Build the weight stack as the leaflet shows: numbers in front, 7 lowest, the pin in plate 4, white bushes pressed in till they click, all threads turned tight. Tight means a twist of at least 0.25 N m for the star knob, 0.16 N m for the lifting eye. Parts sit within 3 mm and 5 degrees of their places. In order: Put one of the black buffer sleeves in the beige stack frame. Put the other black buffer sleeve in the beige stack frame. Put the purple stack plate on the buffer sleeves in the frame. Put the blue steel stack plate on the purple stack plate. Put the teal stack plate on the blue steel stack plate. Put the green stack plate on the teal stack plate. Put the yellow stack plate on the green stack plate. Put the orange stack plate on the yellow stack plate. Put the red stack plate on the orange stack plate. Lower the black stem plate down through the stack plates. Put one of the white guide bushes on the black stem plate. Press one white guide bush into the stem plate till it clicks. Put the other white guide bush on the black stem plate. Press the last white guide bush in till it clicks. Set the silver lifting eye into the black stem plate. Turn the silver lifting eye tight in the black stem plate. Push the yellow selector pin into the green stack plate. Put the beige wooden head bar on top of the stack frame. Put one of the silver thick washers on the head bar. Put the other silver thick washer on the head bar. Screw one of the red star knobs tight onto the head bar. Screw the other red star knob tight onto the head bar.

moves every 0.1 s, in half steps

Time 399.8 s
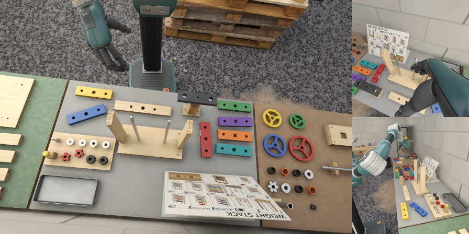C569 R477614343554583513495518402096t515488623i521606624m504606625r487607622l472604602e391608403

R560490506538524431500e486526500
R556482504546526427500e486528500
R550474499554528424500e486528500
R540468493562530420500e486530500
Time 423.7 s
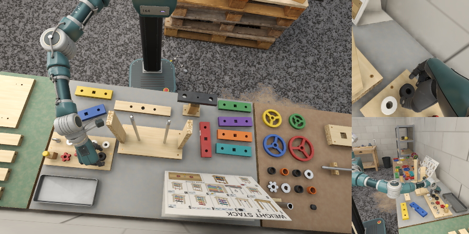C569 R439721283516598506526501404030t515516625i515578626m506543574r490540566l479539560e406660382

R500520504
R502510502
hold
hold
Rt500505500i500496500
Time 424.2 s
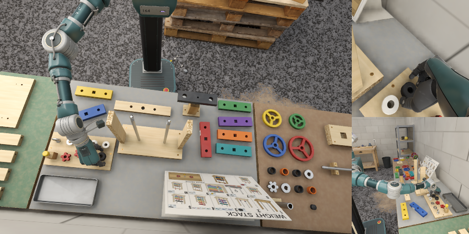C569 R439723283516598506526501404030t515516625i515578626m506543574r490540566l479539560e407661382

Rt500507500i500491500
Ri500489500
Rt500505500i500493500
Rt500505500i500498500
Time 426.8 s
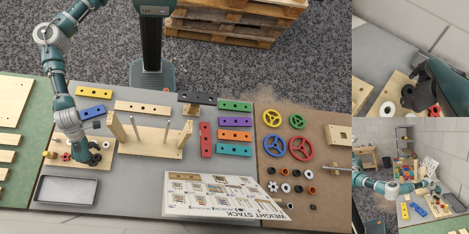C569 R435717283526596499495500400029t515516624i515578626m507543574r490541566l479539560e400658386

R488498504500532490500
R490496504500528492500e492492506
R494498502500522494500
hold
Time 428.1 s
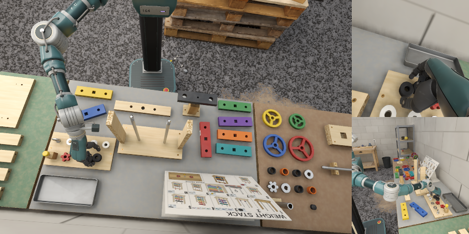C569 R432720282531595492473501404029t515516624i515578626m507543574r490541566l479539560e398658388

R504520502
R504516504
R502508502
hold
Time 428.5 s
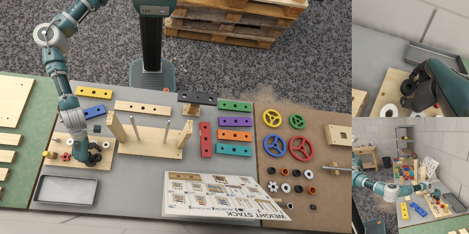C569 R432723282531595491472500404029t515516624i515578626m507543574r490541566l479539560e399660388

hold
Rt500504500i500497500
Rt500506500i500491500
Rt500506500i500489500
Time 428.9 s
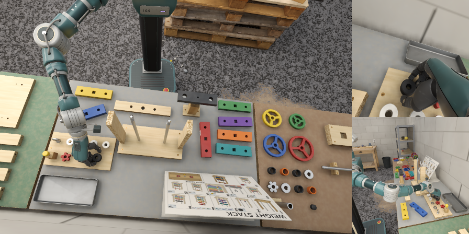C569 R432724282531595491472500404022t515520624i515572626m507543574r490541566l479539560e399660387

Rt500505500i500494500
Rt500501500
Rt501507499i501493498r500500499l500500499
Rt501514497i502485496m500500497r500500497l500500497
Rt502520495i503480494l501500497
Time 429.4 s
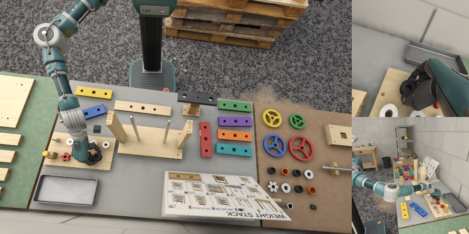C569 R432724282531595491472500404018t515522624i516568625m507543573r490541565l478539559e399660387

Rm500500497r500500497
Rt502520495i502480494m500500497r500500497l501501498
Rm500500497l501500498
Rm500500497r500500497l500500498
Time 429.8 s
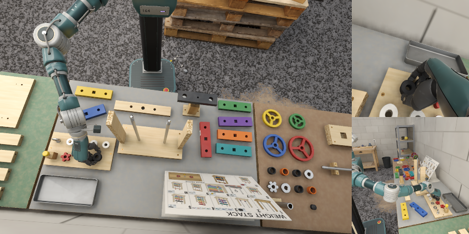C569 R432724282531595491472500404017t515523624i516568625m507543569r490541562l479540556e399660387

Rm500500497r500500497l500500498
R502496504
R502480502m500500497r500501497l500501498
R502458502
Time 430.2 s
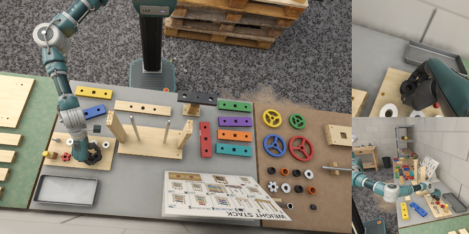C569 R432722282531595491472500404018t515523624i515568625m507543566r490541558l479540553e398659388

R504440502
R508428502m500501498r499501499l500501499e494468498
R514414500500502500500e496460496
R520402501e500458492
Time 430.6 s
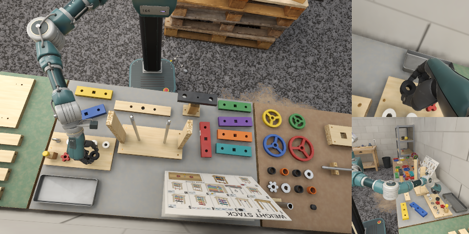C569 R434708282531594490471500404018t515523624i515568625m507544563r490542557l478541552e397653388

R526396501500504500500m500501500r500501499l500500499
R528392501
R528392501500504500500
R528392499502504500500
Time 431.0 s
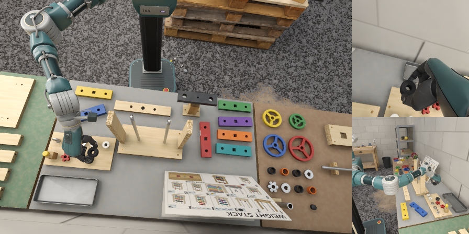C569 R438688282531594490469500405018t515523624i515568625m507545563r490543556l478542551e397644386

R532394501502504502500e525450483
R538396503500504502500e527450483
R546400507498506500500e526456485
R554406512500506500500e533456483
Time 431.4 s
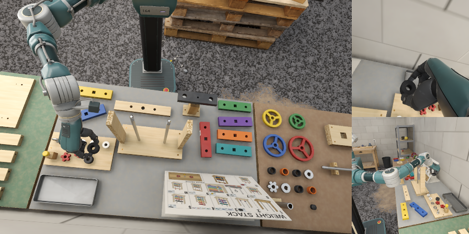C569 R446664282531594489465500406018t515523624i515568625m507545563r490543556l478542551e402634383

R566412516e539458481
R575420518500504500500e543458481
R583432522500504500500e545462483
R589442527500504500500e549466481
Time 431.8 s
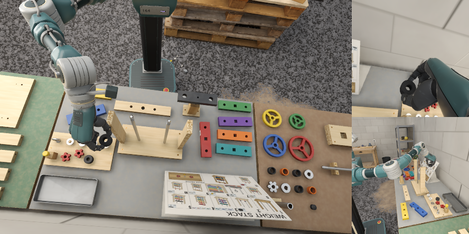C569 R459649284531594488463500407018t515523624i515568625m507545563r490543556l478542551e411625380

R595454531500504500500e551472481
R599460531500504500500t501520494e555470484
R601468533500504500500e559472484
R603472535500504500500e560474486
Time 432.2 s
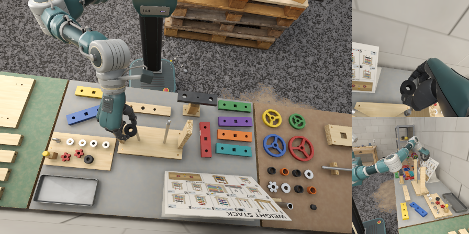C569 R482638290530594487459500409018t515523624i515568625m507545563r490543556l478542551e422618376

R603474535e564476486
R599474533500504500500e570478488
R589480531e564482492
R573488526500502500500e554488494
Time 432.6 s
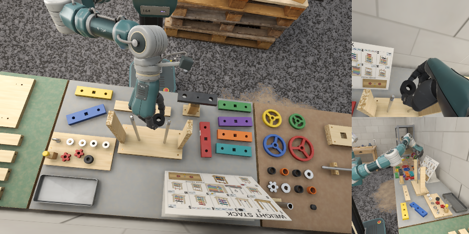C569 R500634296530594486457500410018t514523624i515568625m507545563r490543556l478542551e435613374

R546506517e530500495
R524518509
R508518502
hold
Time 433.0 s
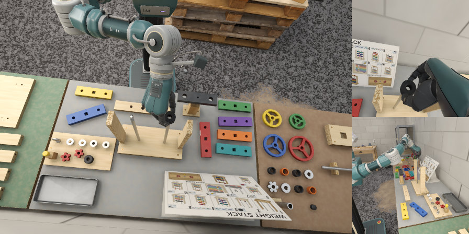C569 R509636299530594486457500410018t514523624i515568625m507545563r490543556l478541551e439614374

hold
hold
R502506502
R502514498
R502520498
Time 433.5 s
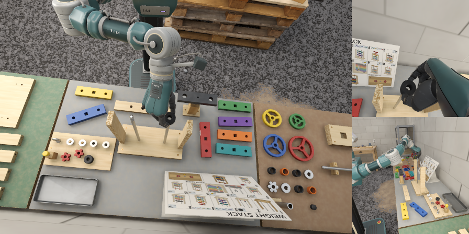C569 R509637298530594486457500410018t514523624i515568625m507545563r490543556l478541551e439614373

R502520500
R500522504500502498500
R500526504498502496500
R500534504492500488500
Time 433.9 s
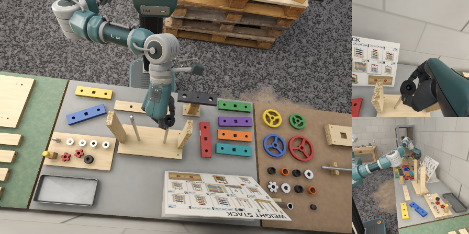C569 R509642298531594485456501410018t514523624i515568625m507545563r490543556l478541551e437617373

R498542504489500480500
R496552506489500480500e452540501
R500562506492500484500e462540501
R502578504e478544497
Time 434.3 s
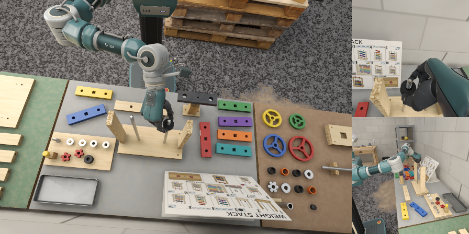C569 R508651298542588479456499410018t515523624i515568625m507545563r490543556l478542551e428625372

R502590502e488546496
R502596504
R502596504
R502598504
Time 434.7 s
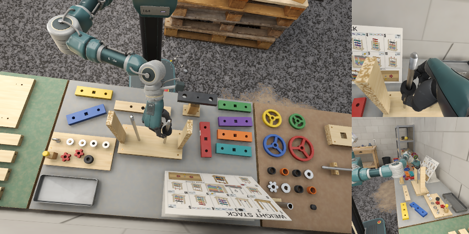C569 R508670298544587478456500410018t514524624i515568625m507545563r490543556l478542551e426635372

R502596504e498550498
R502596502e500544500
R502596502e504548500
R502598504e506550500
